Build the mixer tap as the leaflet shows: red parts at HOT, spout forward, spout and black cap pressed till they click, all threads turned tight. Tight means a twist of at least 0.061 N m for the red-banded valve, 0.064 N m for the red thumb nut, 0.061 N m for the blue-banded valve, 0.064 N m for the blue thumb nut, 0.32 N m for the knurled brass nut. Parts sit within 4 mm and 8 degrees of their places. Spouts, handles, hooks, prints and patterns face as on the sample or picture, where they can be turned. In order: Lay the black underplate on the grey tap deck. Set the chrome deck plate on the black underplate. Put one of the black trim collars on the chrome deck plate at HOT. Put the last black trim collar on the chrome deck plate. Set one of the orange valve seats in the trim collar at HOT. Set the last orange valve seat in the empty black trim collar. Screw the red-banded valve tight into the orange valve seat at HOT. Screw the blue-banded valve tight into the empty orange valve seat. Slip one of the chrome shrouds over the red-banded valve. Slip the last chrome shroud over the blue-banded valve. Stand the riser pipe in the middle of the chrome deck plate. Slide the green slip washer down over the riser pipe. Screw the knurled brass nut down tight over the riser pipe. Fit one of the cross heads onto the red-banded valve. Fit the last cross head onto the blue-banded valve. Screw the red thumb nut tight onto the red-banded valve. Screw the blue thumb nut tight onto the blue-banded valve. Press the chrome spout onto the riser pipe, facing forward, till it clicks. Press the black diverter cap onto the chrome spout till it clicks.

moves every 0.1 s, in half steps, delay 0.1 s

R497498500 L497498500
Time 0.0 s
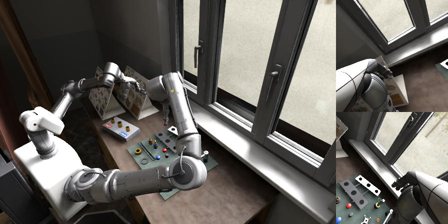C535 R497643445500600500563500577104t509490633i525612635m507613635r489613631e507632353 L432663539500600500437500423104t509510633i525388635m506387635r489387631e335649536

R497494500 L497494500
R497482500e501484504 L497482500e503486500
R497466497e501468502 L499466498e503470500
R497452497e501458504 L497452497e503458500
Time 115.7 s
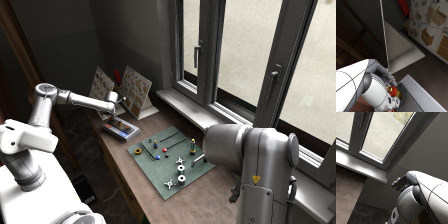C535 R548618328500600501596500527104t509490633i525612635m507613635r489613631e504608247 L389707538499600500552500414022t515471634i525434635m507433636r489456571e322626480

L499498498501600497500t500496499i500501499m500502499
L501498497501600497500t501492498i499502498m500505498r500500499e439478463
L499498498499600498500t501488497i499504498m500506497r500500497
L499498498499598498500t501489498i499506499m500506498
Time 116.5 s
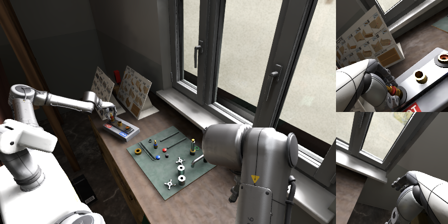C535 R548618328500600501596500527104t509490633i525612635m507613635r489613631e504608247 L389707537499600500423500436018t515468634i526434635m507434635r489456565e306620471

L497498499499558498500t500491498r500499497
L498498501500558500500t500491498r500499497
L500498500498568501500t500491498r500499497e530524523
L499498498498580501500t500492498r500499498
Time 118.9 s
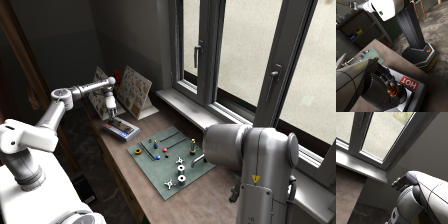C535 R548618328500600501596500527104t509490633i525612635m507613635r489613631e504608247 L389707537500600500451500587024t515471634i526430635m507431636r489454560e341638487

L497496499502408499500t499507500e406468473
L496496497501400497500t500503500r500501507
L498496496501398497500t500499500r500501506
L499498498499400498500r500501505e424454460
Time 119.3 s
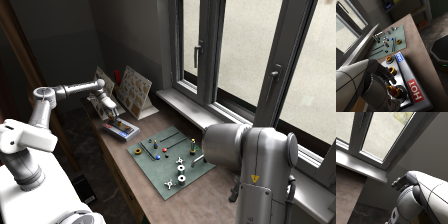C535 R547617328500600501596500527104t509490633i525612635m507613635r489613631e504608246 L389707537499600500403499524036t514476634i526423636m507424636r489456569e320630481

L499496498501406497500r500501503
L499496498501418497500r500500502
L499498498501430497500e467470474
L499498498504436498500
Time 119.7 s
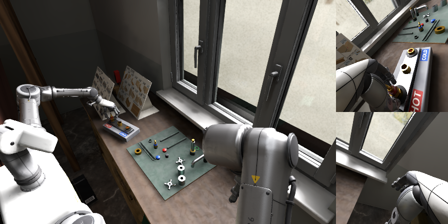C535 R547617328500600501596500527104t509490633i525612635m507613635r489613631e504608247 L388707538499600499406499465035t514475634i526423636m507424636r489456571e310622474

L501498497504438498500
L502498495501440497500
L502498495501442497500
L499498498502436499500
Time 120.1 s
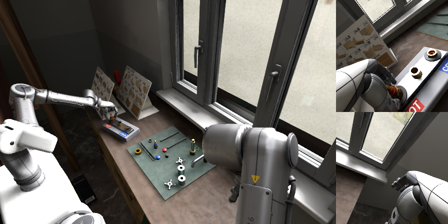C535 R547618328500600501596500527104t509490633i525612635m507613635r489613631e504608247 L388707537499600499431499428035t514475634i526423636m507424636r489456571e306621471

L500498500502428499500
L502498499502420499500e521510516
L502498499502410499500
L500496500502402499500
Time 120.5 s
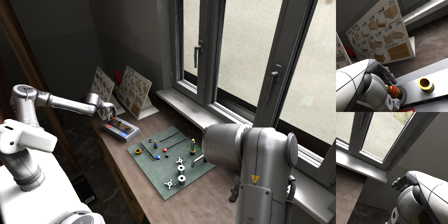C535 R547617328500600501596500527104t509490633i525612635m507613635r489613631e504608247 L389707537500600500478500402035t514475634i526423636m507424636r489456571e309623473

L499498498500400500500e566514539
L499498498501402502500
L499498498499402503500
L501500497499400503500
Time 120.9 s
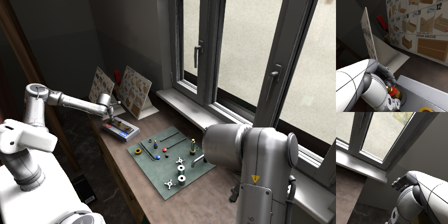C535 R548618328500600501596500527104t509490633i525612635m507613635r489613631e504608247 L388707538501600500551500414035t514475634i526423636m507424636r489456571e323626481

L501498497499400503500e592514532
L500498496499420503500
L500496496498458501500
hold
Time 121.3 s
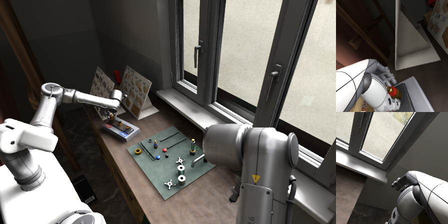C535 R548618328500600501596500527104t509490633i525612635m507613635r489613631e504608246 L389707538501600501589500454035t514475634i526423636m507424636r489456571e336628485

hold
hold
Lt501496500i499504500m500504500
L500500500500504500500t501494500i499506500m500506500
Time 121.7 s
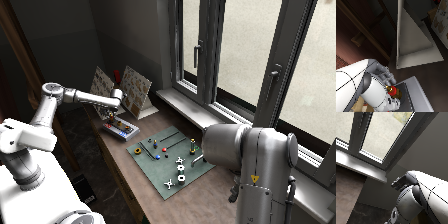C535 R548618328500600501596500527104t509490633i525612635m507613635r489613631e504608246 L389707537500600500589500454031t515473634i526425636m507426636r489456571e336628485

L499498498500506500500i500506500m500506500
L496498497500508500500t501495500i500506500m500506500
L497498499500514500500t501496500i500506500m500506500
L500500500500526500500t500499500i500506500m500506500
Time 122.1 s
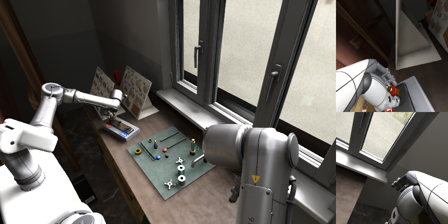C535 R548618328500600501596500527104t509490633i525612635m507613635r489613631e504608246 L389707537500600500585500448021t515469635i526432636m507432636r489456571e335628485

L499500498500556500500t500497499i500502499m500502499
L499500498500584500500t501493498i499502499m500503498r500500499
L499498498500596500500t501488497i499502499m499505497r500500497e425484470
L497498499499600498500t501487497i499504499m499506497
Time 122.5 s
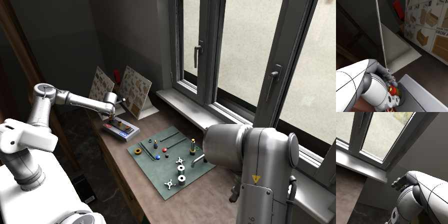C535 R548618328500600501596500527104t509490633i525612635m507613635r489613631e504608246 L389707537499600500537500407018t516467634i525434635m507433636r489456569e323626481

L497498499501600497500t501487497r500500497
L497498499501600497500t501488497m500506498r500500497
L497498499499600498500t501488497r500500497
L497498499501598497500t501489497r500500497
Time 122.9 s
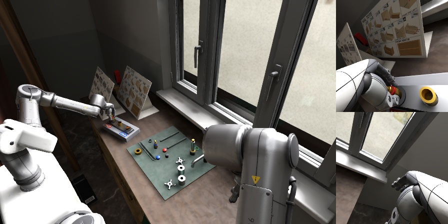C535 R547618328500600501596500527104t509490633i525612635m507613635r489613631e504608246 L389707537499600500463499407017t516467634i525434635m507433636r489456566e309623473

L496498502501584497500t500489497r500499497
L496498502499570498500t500489497r500499497
L496498502499562498500t500489497r500499497e506484499
L496498502501560497500t500489497
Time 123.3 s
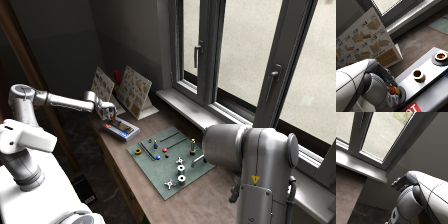C535 R548618328500600501596500527104t509490633i525612635m507613635r489613631e504608247 L389707537499600500424499435017t516467634i525434635m507433636r489455562e306620471

L497498504502558499500t500489497r500499498
L497498504500556500500t500489497
L499498503498560501500t500489497r500498499e521528521
L499498503498576501500t500489497m500507497
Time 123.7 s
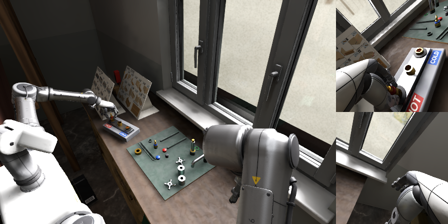C535 R548618328500600501596500527104t509490633i525612635m507613635r489613631e504608247 L389707537499600501404499473017t516467634i525434635m507433636r489454560e310622474

L499498503499588498500t500489497e545552536
L501496502499596498500t500489497i499505498
L501496502497598499500t500489497
L503498501497600499500t500489497
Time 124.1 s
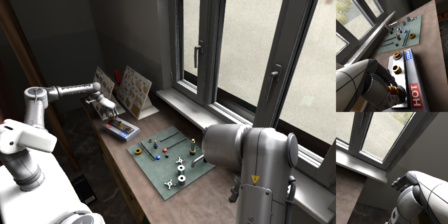C535 R547617328500600501596500527104t509490633i525612635m507613635r489613631e504608247 L388707537500600501409500542017t516467634i526434635m507432636r489453560e322632481

L502496499500600500500t500489497e607540540
L502496499500600500500t499489497
L504496498499590503500t499489497e611520525
L504496498499554503500t499489497
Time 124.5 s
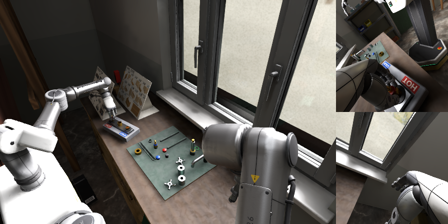C535 R548618328500600500596500527104t509490633i525612635m507613635r489613631e504608247 L388707537500600500464500593017t516467634i526434635m507432636r489453560e342639488

Lt499489497
L501496497500504500500t499489497
Lt499489497
Lt499489497
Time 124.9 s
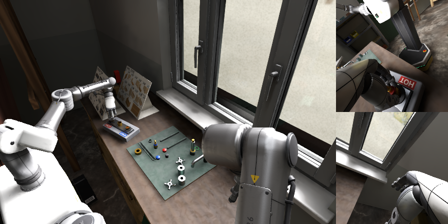C535 R547617328500600501596500527104t509490633i525612635m507613635r489613631e504608246 L388707537500600500468500595017t516467634i525434635m507432636r489453560e345639488

Lt499492498i500503499m500505498
L504496498500504500500t500498500i500501500m500502500
L503496496500506500500t500501500i500499500m500499500
hold
L504496498500496500500i500499500m500499500
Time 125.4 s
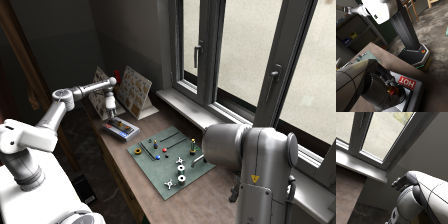C535 R548618328500600501596500527104t509490633i525612635m507613635r489613631e504608246 L388707537500600500470500595020t515469634i526433635m507431636r489453560e346639488

L504498498500478500500t500500499i500499500m500499500
L501498497500456500500t500503500i500497500m500496500
L498498496500430500500t499507500i499492500m500493500r500502504
L496498497500410500500t499507500i499491500r500501505e413470478
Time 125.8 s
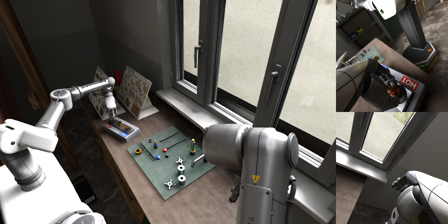C535 R548618328500600501596500527104t509490633i525612635m507613635r489613631e504608246 L389707537499600500448499586025t515471634i526430635m507428636r489453560e337638487

L496496497501402497500t499504500i500495500r500501506
L497496499501400497500r500501506
L497496499501400497500t500499500
L499498498501404497500m500500499r500502504
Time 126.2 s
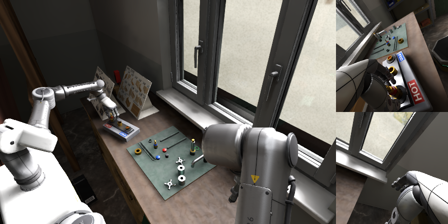C535 R547617328500600501596500527104t509490633i525612635m507613635r489613631e504608246 L389707538498600500404499529036t514476634i526423635m507424636r489455568e318629479

L498498496501416497500e449458465
L496498497502426499500
L497498499502432499500
L499498498503438496500
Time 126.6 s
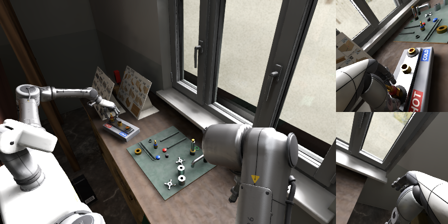C535 R548618328500600501596500527104t509490633i525612635m507613635r489613631e504608247 L388707538498600499405498468035t514475634i526423635m507424635r489457571e309622473

L501498497504442498500
L502498495502442499500
L500498496502436499500e494502496
L499498498502430499500
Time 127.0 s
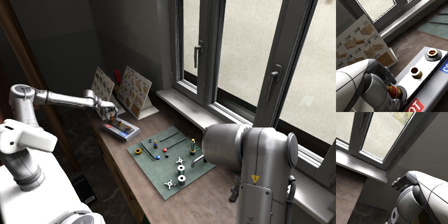C535 R547618328500600501596500527104t509490633i525612635m507613635r489613631e504608247 L389707537499600500429499430035t514475634i526423635m507424635r489457571e306621471

L502498499501424497500
L500500500502412499500
L498498501502404499500e546514530
L500498500500400500500
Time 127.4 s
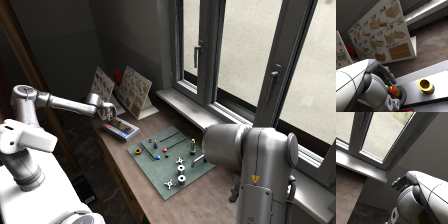C535 R547617328500600501596500527104t509490633i525612635m507613635r489613631e504608247 L389707537500600500483500402035t514475634i526423635m507424635r489457571e311624475

L502498499501402502500
L501498497499402503500
L498498496499400503500e586518538
L498498496499400503500
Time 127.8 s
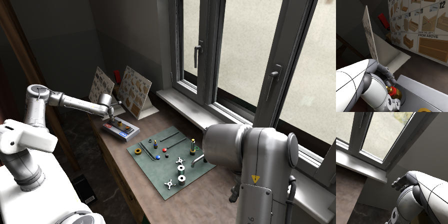C535 R548618328500600501596500527104t509490633i525612635m507613635r489613631e504608247 L389707538501600500554500416035t514475634i526423635m507424635r489457571e326628482

L499498498499410503500
L500500496498446501500
L500498496498482501500
hold
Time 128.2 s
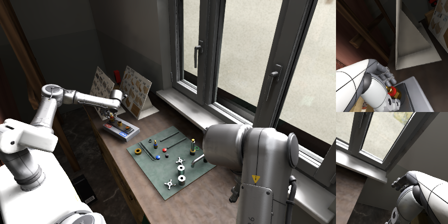C535 R548618328500600501596500527104t509490633i525612635m507613635r489613631e504608246 L389707537501600501589500454035t514475634i526423635m507424635r489457571e335630486

hold
hold
L500500500
Lt501496500i500504500m500503500
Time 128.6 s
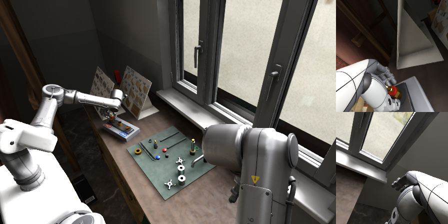C535 R548618328500600501596500527104t509490633i525612635m507613635r489613631e504608246 L389707537500600501589500454035t514475634i526423635m507424635r489457571e336630486

L498498501500502500500t501495500i500505500m500504500
L498498501500504500500i500505500m500504500e504494500
L499498498500506500500t501496500i500505500m500504500
L499498498500506500500t501496500i500505500m500504500
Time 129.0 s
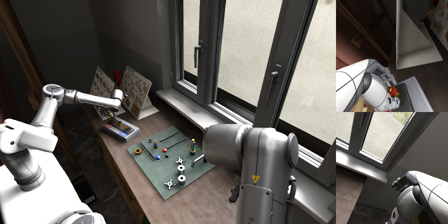C535 R548618328500600501596500527104t509490633i525612635m507613635r489613631e504608246 L389707538500600500587500451025t515470634i526429635m507428635r489457571e336629485

L497498499500508500500i500505500m500504500
L497500499500516500500t500501500i500505500m500504500
L497500499500530500500i500505500m500499500
L499500498500558500500i500503500
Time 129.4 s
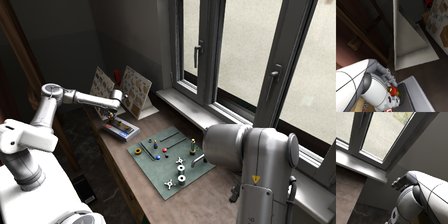C535 R548618328500600501596500527104t509490633i525612635m507613635r489613631e504608246 L389707538500600500580500440021t515471634i526435636m507432635r489457571e333629485

L499500498499584498500t501493499i499501499m500502499
L499498498499596498500t501490498i499501499m499504499r500500497
L497498499501598497500t501491498i499502499
L497498499501598497500t501492498r500500497e430480463
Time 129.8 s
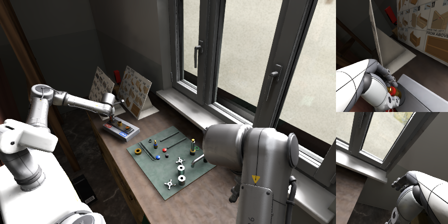C535 R548618328500600501596500527104t509490633i525612635m507613635r489613631e504608246 L389707538499600500533500406020t515469634i525435635m507432635r489457569e317626479

L497498499501600497500t501493498r500500497
L498498501499600498500t500493498r500500497
L496498502499596498500t500493498r500500497
L496498502501582497500t500493498r500499498
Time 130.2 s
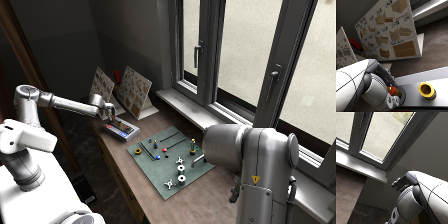C535 R547618328500600501596500527104t509490633i525612635m507613635r489613631e504608247 L389707537499600499460499408020t515470634i525435635m506433635r489457566e307623472

L496498502501570497500t500492499r500499498
L496498502499564498500
L497496504499560498500t500493499r500499499
L497498504502558499500t500493498
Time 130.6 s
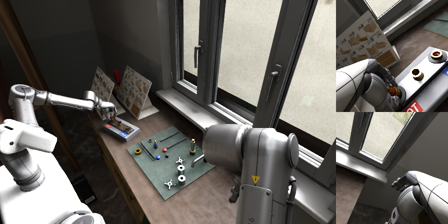C535 R548618328500600501596500527104t509490633i525612635m507613635r489613631e504608247 L389707537499600500419499441019t515469634i526435635m506433635r489456563e307621471

L499498503500556500500t500493498
L501498502498564501500t500493498i499504499e529522521
L502498499497580499500t499495499
L501496497497592499500t499495499
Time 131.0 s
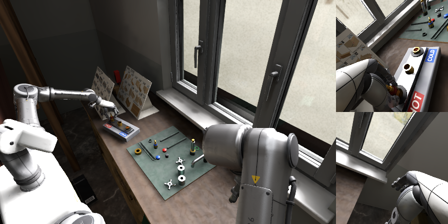C535 R548618328500600501596500527104t509490633i525612635m507613635r489613631e504608247 L388707538499600501400499492018t516468634i526433636m506434634r489455563e312625476

L501496497497598499500t499495499
L501498497497600499500t499495499
L501498497497598499500t499495499i499506498
L501498497498598501500t499495499
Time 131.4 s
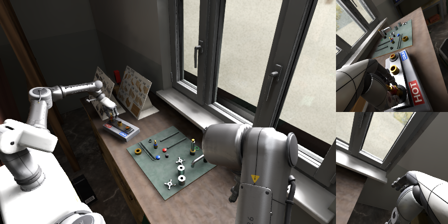C535 R548618328500600501596500527104t509490633i525612635m507613635r489613631e504608247 L389707538500600501416500554018t516468634i526433636m506434634r489455563e328635484

L501498497499600503500t499495499e617532529
L501498497499584503500t499496499m500501500
L501496497499546503500t499496499i499505499
Lt499496499
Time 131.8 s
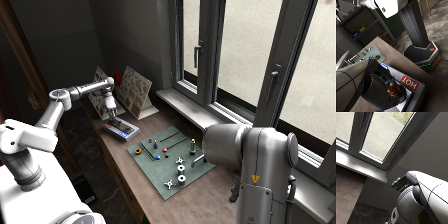C535 R548618328500600501596500527104t509490633i525612635m507613635r489613631e504608247 L389707537501600500465500594018t516468634i526433636m506434635r489455563e345640488

Lt499496499i499506498
Lt499496499
Lt499496499
Lt498495499
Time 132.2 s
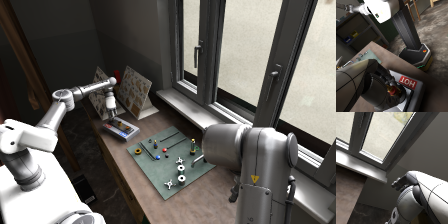C535 R547618328500600501596500527104t509490633i525612635m507613635r489613631e504608246 L389707537500600500467500594018t516468634i526433636m506434635r489455563e346640488

L498496496t498495499
Lt498495499
Lt498495499
L499496498t498495499
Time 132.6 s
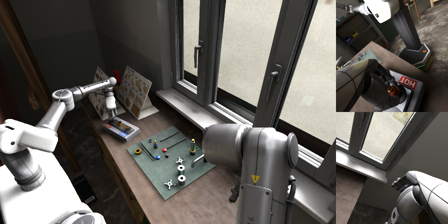C535 R548618328500600501596500527104t509490633i525612635m507613635r489613631e504608246 L389707537500600500467500594018t515468634i526433636m506434635r489455563e346640488

Lt498495499
Lt499496499i500504499
L498496496500502500500t499498500i500502500
L498496496500506500500t500501500i499500500m500499500e514496502
Li500499500
Lt500501500
L498498496500484500500i500499500m500498500
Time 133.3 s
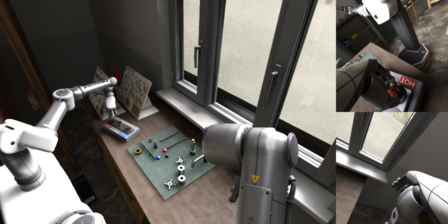C535 R548618328500600501596500527104t509490633i525612635m507613635r489613631e504608246 L389707537500600500470500595021t515470635i526432636m506433635r489455563e347639488

L499498498500464500500t500502500i500497500m500497500
L497498499501438497500t499506499i500493499m500493500r500501502
L497498499501414497500t499507499i500492500m500492501r500501505e415476482
L496496497500402500500t499504500r500501506
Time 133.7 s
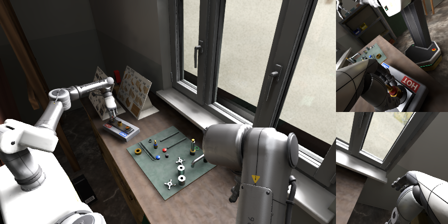C535 R548618328500600501596500527104t509490633i525612635m507613635r489613631e504608246 L389707537499600500432499573033t514475634i526426635m506427635r489456565e334636486

L498496496499400498500t500501500i500498500r500501505
L498498496501400497500t500499500r500500503e413456461
L499498498501402497500r500500502
L499496498502412499500t500499500
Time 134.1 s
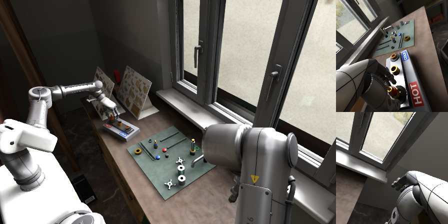C535 R547618328500600501596500527104t509490633i525612635m507613635r489613631e504608247 L389707537499600500401499517036t514476634i526424635m506424636r489456570e316626478

L497498499504424498500m501500500e462464472
L497498499504430498500
L499496498501436497500
L500498496501442497500
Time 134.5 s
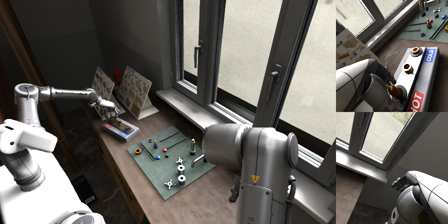C535 R548618328500600501596500527104t509490633i525612635m507613635r489613631e504608247 L388707538499600500408499460035t514475634i526424635m507424636r489456571e308620472

L502498495504442498500
L503498496502438499500
L501500497502432499500
L499500498502426499500
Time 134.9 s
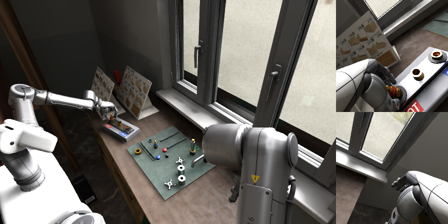C535 R547617328500600501596500527104t509490633i525612635m507613635r489613631e504608247 L389707537499600499435499424035t514475634i526424635m507424636r489456571e306621471

L500498500502416499500e524506517
L500496500502406499500
L502496499502402499500
L499498498500400500500
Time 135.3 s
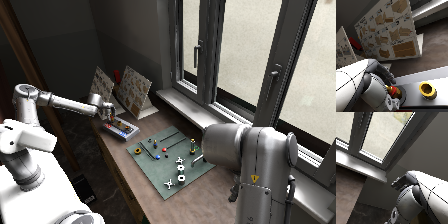C535 R548618328500600501596500527104t509490633i525612635m507613635r489613631e504608247 L389707537501600500495500400035t514475634i526424635m507424636r489456571e313624476

L499498498501400502500
L499498498499402503500e589512539
L499500498499402503500
L501498497499404503500
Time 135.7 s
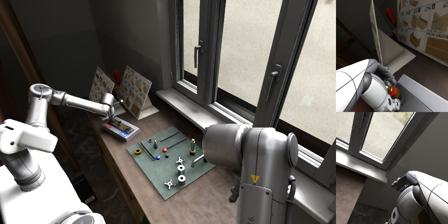C535 R548618328500600501596500527104t509490633i525612635m507613635r489613631e504608247 L388707538501600501571500430035t514475634i526424635m507424636r489456571e329627483

L500498496498434501500
L500498496498474501500
hold
hold
